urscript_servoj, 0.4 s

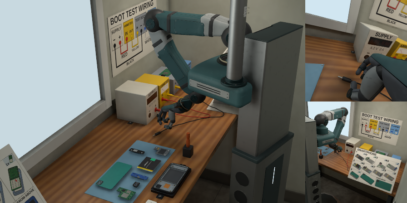R joints -19 80 138 -83 37, 339 130 857, 9 42 -90, 99 -17 2, 11, tips 17 28 106, 18 66 108, 6 43 74. Torso joints 835. Base. Camera -763 1199 1755, 66 -61 -45, -69 -72 -4
servoj([-0.3316, 1.3988, 2.4010, -1.4433, 0.6482])
rq_move(225)
set_thumb([0.017, 0.028, 0.106])
set_index([0.018, 0.066, 0.108])
set_middle([0.006, 0.043, 0.074])
set_torso([0.835])
set_base([0.000, 0.000, 0.0000])

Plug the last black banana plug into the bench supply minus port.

servoj([-0.3688, 1.4632, 2.2693, -1.3714, 0.6445])
set_thumb([0.017, 0.028, 0.107])
set_middle([0.006, 0.044, 0.074])
set_base([0.000, 0.000, 0.0005])
